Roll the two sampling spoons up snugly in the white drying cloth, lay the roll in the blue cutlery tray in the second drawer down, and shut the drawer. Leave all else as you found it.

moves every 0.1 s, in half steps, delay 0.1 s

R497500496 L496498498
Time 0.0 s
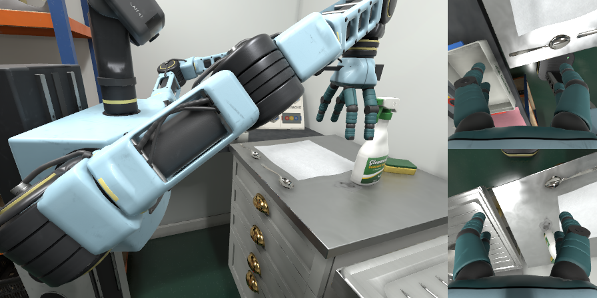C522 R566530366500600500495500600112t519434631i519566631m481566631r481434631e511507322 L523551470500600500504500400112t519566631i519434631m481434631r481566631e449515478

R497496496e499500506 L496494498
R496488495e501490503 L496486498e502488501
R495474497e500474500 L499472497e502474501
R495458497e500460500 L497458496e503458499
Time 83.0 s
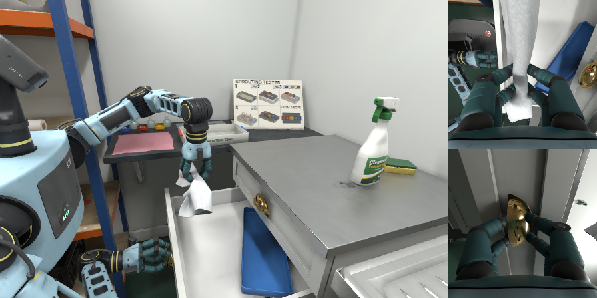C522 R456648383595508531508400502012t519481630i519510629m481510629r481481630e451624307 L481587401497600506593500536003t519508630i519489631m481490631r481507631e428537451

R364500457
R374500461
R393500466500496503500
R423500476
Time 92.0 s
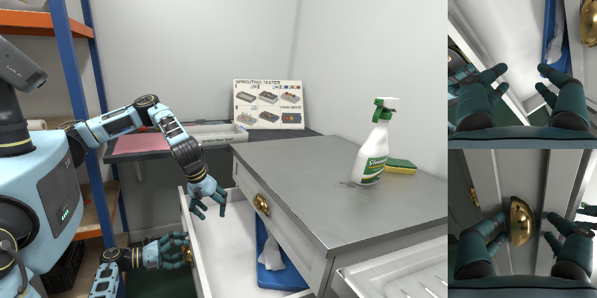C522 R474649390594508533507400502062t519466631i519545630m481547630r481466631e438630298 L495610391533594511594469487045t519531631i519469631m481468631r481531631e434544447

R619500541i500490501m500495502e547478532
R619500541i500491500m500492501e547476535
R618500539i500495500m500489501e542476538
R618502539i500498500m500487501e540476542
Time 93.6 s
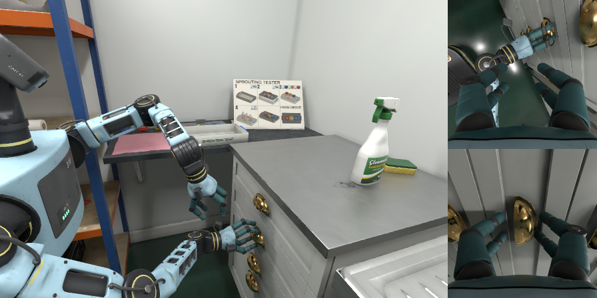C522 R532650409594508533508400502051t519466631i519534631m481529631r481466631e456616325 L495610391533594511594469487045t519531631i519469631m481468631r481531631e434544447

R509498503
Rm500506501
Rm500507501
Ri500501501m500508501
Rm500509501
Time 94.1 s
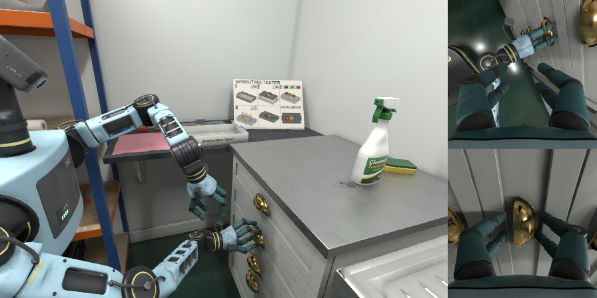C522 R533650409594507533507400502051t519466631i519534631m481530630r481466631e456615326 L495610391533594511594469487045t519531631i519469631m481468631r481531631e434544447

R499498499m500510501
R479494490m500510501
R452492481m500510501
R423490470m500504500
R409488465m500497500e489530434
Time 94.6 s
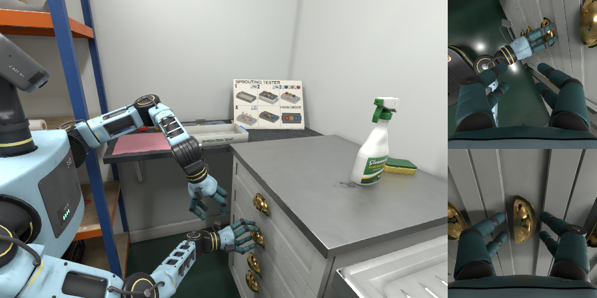C522 R530649408594509533508400502052t519466631i519534631m481539631r481466631e456617323 L496610391533594510594469487045t519531631i519469631m481468631r481531631e434544447

R415490467m500495500e489524442
R433492474m500495500
R457496484
hold
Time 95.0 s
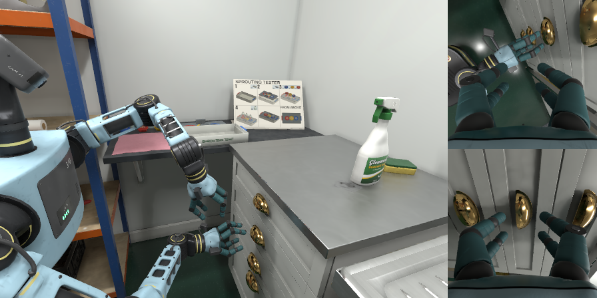C522 R518648403594509533509400502052t519466631i519535632m481535631r481466631e454621313 L495610391533594511594469487045t519531631i519469631m481468631r481531631e434544447

R490498496
hold
hold
hold
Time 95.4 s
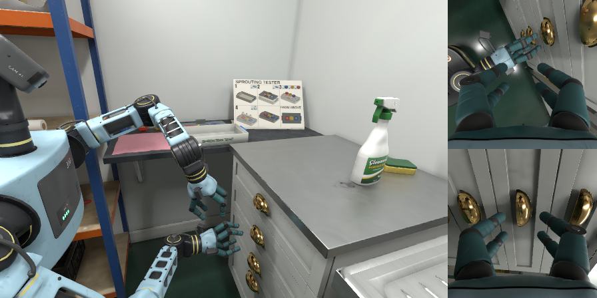C522 R516648403594509533508400502052t519466631i519535632m481534631r481466631e453622312 L495610391533594511594469487045t519531631i519469631m481468631r481531631e434544447

hold
hold
hold
hold
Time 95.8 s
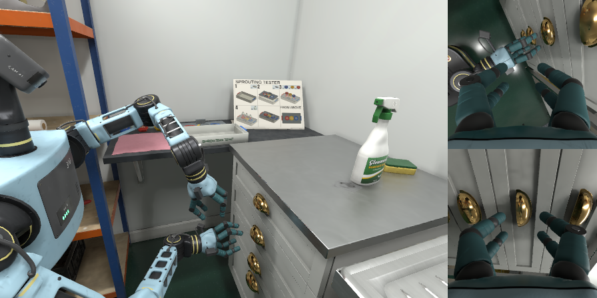C522 R516648403594508533508400502052t519466631i519535632m481534631r481466631e453622312 L495610391533594511594469487045t519531631i519469631m481468631r481531631e434544447

hold
hold
hold
hold
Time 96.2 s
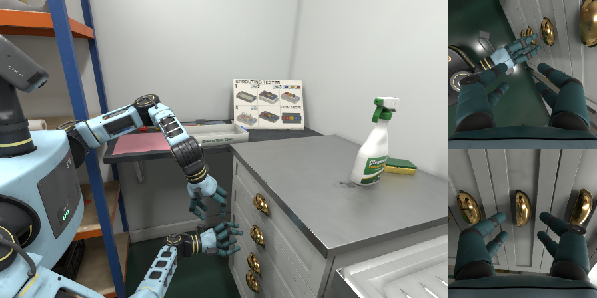C522 R516648403594508533508400502052t519466631i519535632m481534631r481466631e453622312 L495610391533594511594469487045t519531631i519469631m481468631r481531631e434544447

done
